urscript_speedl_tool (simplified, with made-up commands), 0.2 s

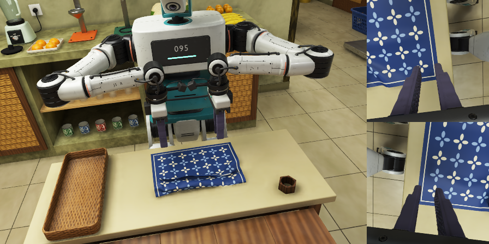R -120 627 827, 0 100 -1, 13 0 -99, 25. L 78 626 854, 1 100 0, -14 0 99, 25. Base. Camera 694, -4 55 83, 100 8 0

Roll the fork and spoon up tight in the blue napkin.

right: speedl(in_tool([-0.005, -0.003, 0.007, 0.00, 0.00, 0.00]), a=5)
right: rq_move(206)
left: speedl(in_tool([0.001, 0.002, 0.008, 0.00, 0.00, 0.00]), a=5)
left: rq_move(206)
set_base([0.000, 0.000, 0.00])
